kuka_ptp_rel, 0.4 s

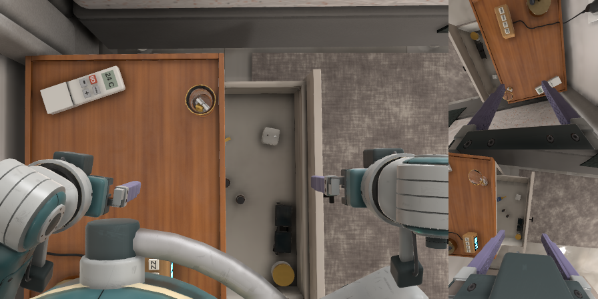R joints 92 8 -82 95 -87 98 -92, 295 11 796, 0 0 -100, 0 -100 0, 80. L joints 58 75 -41 109 87 -109 20, 297 348 801, 3 1 -100, 15 99 2, 80. Torso joints 360. Camera 322 180 1358, 3 0 -100, -1 -100 0

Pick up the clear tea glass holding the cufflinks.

L: PTP_REL {A1 -9.67, A2 -0.16, A3 -5.08, A4 11.89, A5 -12.71, A6 15.41, A7 -15.06}
